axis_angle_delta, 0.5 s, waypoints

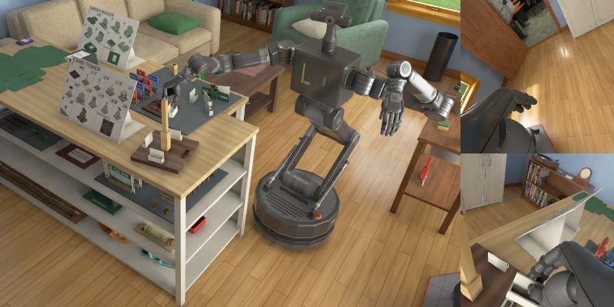R 678 -385 192, 27 15 -95, 49 -87 0, 0, tips 15 39 124, 24 53 125, 6 53 126, -10 42 56, -22 41 51. L 276 429 293, 0 -1 -100, -86 -50 0, 96, tips 15 12 123, 21 -106 124, 4 -106 125, -13 -107 122, -28 -104 102. Base. Camera 1790 856 1183, -63 -49 -60, -66 75 7

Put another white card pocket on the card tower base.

right position: 0.0 0.0 0.0; rotation: 0.81 -0.55 0.20 0.1; thumb: 0.1 1.0 -0.4; index: -0.1 -0.5 -0.2; middle: -0.1 -0.5 -0.2; ring: 0.0 0.0 0.0; little: 0.0 0.1 0.0
left position: 0.1 0.0 0.0; rotation: 1.00 0.06 0.03 0.1
base: 0.0 -0.1 3.1
